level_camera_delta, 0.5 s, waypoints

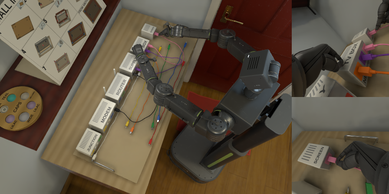R 137 1340 1094, -76 65 3, 36 37 85, 0, tips 13 35 103, 14 45 104, 5 37 57, -8 35 50, -18 34 46. L -14 1312 935, -14 87 47, 26 49 -83, 0, tips 14 -43 98, 13 -52 106, 6 -37 57, -8 -35 51, -18 -34 46. Base. Camera 1397, 3 91 41, 100 -3 0

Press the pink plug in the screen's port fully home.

R513476505502491500555t500459502i498539501m500499504r500500503l501498503 L504471499497500499501t499511505i501506498m500500499r500499500l500500500 B500500500
